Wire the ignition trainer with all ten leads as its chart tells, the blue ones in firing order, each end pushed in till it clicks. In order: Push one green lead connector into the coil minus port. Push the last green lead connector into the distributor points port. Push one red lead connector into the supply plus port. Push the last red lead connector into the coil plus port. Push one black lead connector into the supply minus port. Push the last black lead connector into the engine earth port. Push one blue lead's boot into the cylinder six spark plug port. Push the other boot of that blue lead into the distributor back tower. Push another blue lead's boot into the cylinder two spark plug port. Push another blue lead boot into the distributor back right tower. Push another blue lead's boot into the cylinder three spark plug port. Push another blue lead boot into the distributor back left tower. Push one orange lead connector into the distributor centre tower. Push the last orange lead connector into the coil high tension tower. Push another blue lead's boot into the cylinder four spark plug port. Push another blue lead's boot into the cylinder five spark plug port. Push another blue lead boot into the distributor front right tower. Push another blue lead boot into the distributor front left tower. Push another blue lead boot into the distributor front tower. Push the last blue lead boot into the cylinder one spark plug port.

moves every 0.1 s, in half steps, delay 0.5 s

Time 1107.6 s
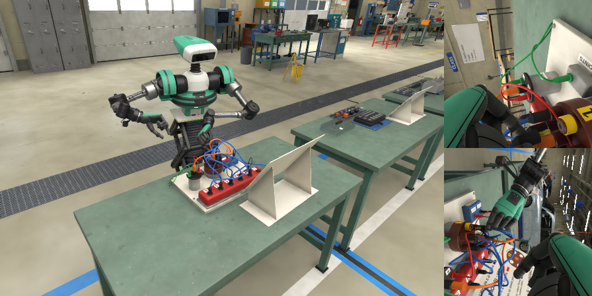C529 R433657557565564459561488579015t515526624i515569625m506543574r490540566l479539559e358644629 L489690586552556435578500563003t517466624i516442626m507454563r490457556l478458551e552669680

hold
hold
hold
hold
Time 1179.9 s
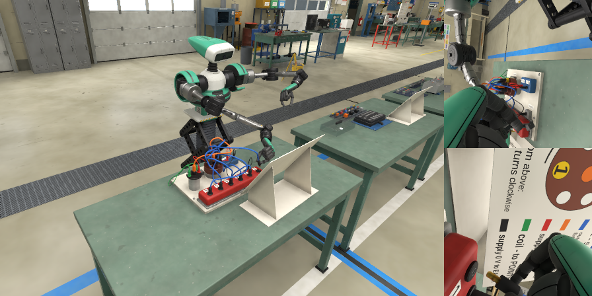C529 R556697567433540437568500427003t515533624i516558625m506545562r490543556l478542551e494642622 L610655677506582444599500511016t515475624i515431625m506457574r490460566l479461559e598631776

hold
hold
hold
hold
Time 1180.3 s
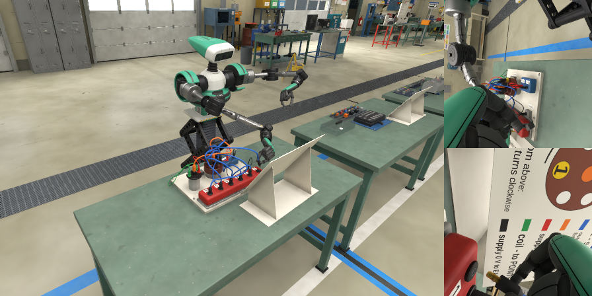C529 R556697567433540437568500427003t515533624i516558625m506545562r490543556l478542551e494642622 L610655677506582444599500511016t515475624i515431625m506457574r490460566l479461559e598631776

hold
hold
hold
hold
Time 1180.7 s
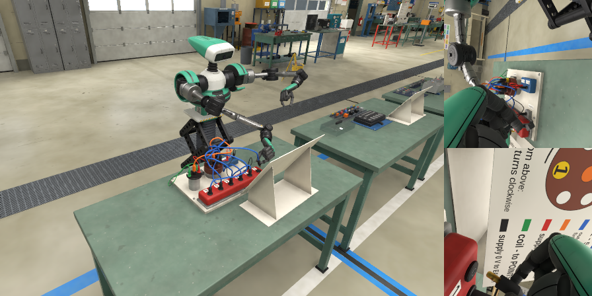C529 R556697567433540437568500427003t515533624i516558625m506545562r490543556l478542551e494642622 L610655677506582444599500511016t515475624i515431625m506457574r490460566l479461559e598631776

hold
hold
hold
hold
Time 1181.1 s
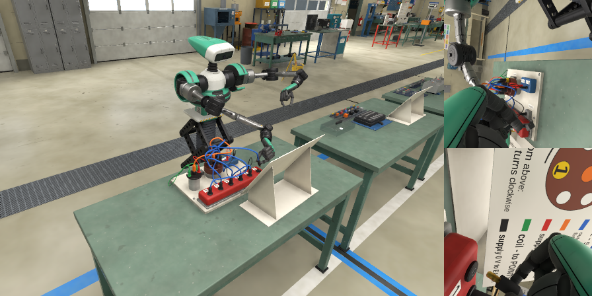C529 R556697567433540437568500427003t515533624i516558625m506545562r490543556l478542551e494642622 L610655677506582444599500511016t515475624i515431625m506457574r490460566l479461559e598631776

hold
hold
hold
hold
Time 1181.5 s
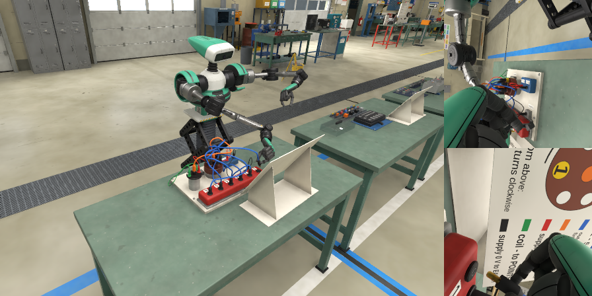C529 R556697567433540437568500427003t515533624i516558625m506545562r490543556l478542551e494642622 L610655677506582444599500511016t515475624i515431625m506457574r490460566l479461559e598631776

hold
hold
hold
hold
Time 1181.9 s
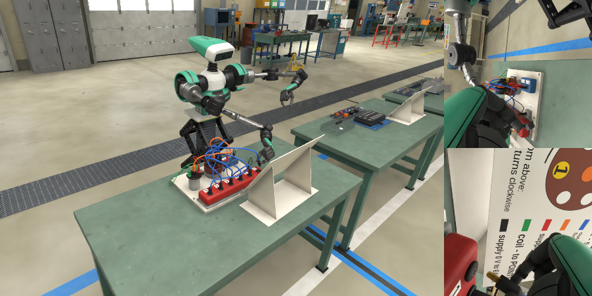C529 R556697567433540437568500427003t515533624i516558625m506545562r490543556l478542551e494642622 L610655677506582444599500511016t515475624i515431625m506457574r490460566l479461559e598631776

hold
hold
hold
hold
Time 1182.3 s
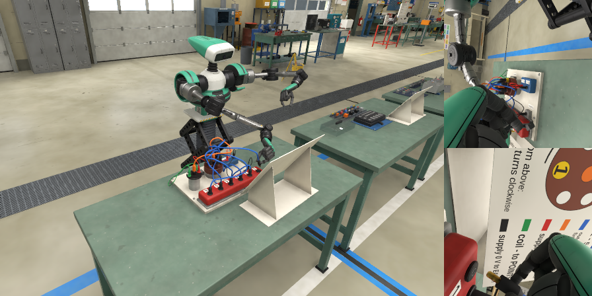C529 R556697567433540437568500427003t515533624i516558625m506545562r490543556l478542551e494642622 L610655677506582444599500511016t515475624i515431625m506457574r490460566l479461559e598631776

hold
hold
hold
hold
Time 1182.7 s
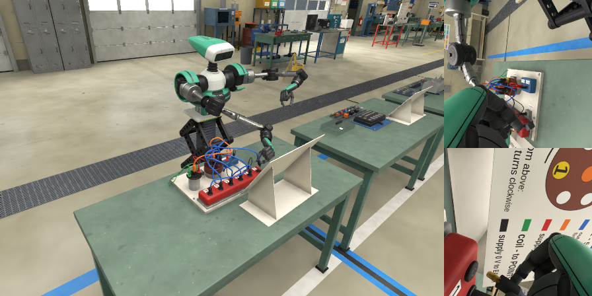C529 R556697567433540437568500427003t515533624i516558625m506545562r490543556l478542551e494642622 L610655677506582444599500511016t515475624i515431625m506457574r490460566l479461559e598631776

R496502498
R494506495
R492508494
R494506495
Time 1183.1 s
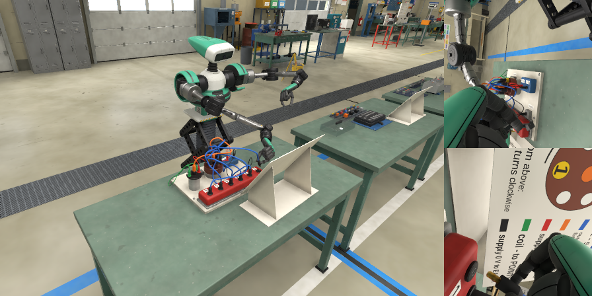C529 R556697567433540437568500427003t515534624i516558625m506545562r490543556l478542551e494642622 L610655677506582444599500511016t515475624i515431625m506457574r490460566l479461559e598631776

R494506495
R494506495
hold
hold
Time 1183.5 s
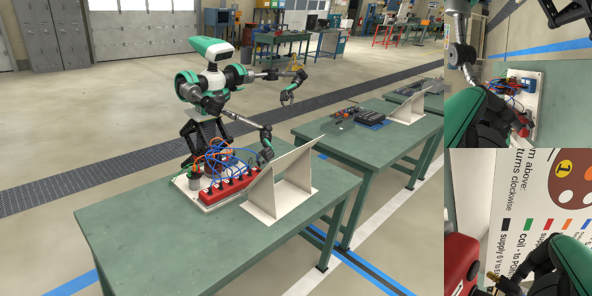C529 R555698567433540437568500427003t515534624i516558625m506545562r490543556l478542551e493642622 L610655677506582444599500511016t515475624i515431625m506457574r490460566l479461559e598631776

R500500500
hold
hold
hold
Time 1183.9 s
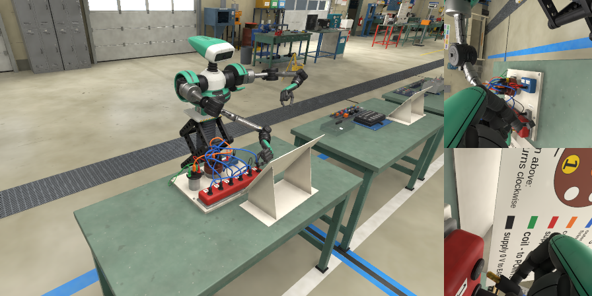C529 R554699566433539437568500427003t515534624i516558625m506545562r490543556l478542551e493643621 L610655677506582444599500511016t515475624i515431625m506457574r490460566l479461559e598631776

hold
hold
hold
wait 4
Rt503519493
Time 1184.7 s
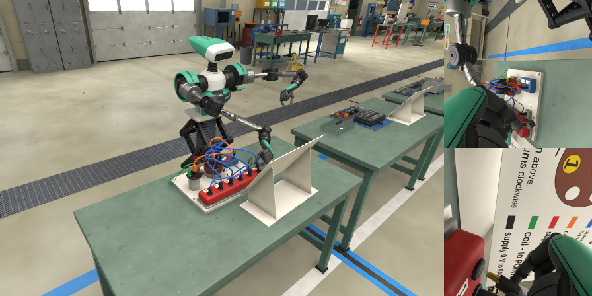C529 R554699566433539437568500427003t515534624i516558625m506545562r490543556l478542551e493643621 L610655677506582444599500511016t515475624i515431625m506457574r490460566l479461559e598631776

hold
R500502500502500501500
R501506498503500504500
R503508499503500504500e507498508
R502508501
R500506500
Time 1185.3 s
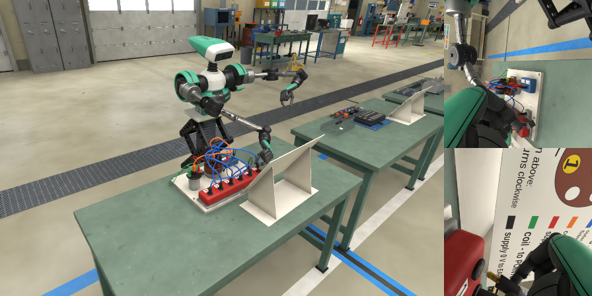C529 R554699566433539437568500427003t515533624i516558625m506545562r490543556l478542551e493643621 L610655677506582444599500511016t515475624i515431625m506457574r490460566l479461559e598631776

R500506500
R500506500
R500506500
R500504500
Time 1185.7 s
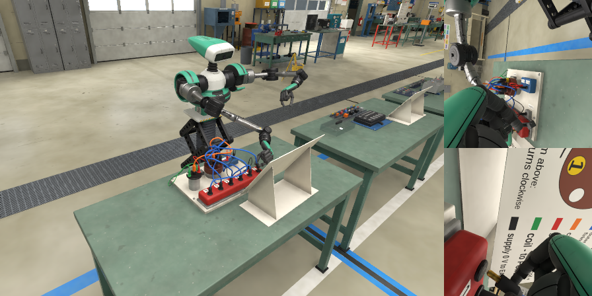C529 R554700565432539438568502427003t516533624i516558625m506545562r490543556l478542551e494643622 L610655677506582444599500511016t515475624i515431625m506457574r490460566l479461559e598631776

hold
hold
hold
Rt501518494i503481492
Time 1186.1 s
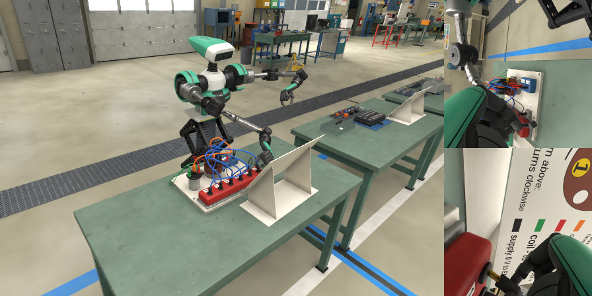C529 R554702565432539438568502427003t516533624i516558625m506545562r490543556l478542551e494644623 L610655677506582444599500511016t515475624i515431625m506457574r490460566l479461559e598631776

Rt501515495i503483494
Rt501513496i503485495
R501498503t501512496i502486495
R503498504t501511497i501487495
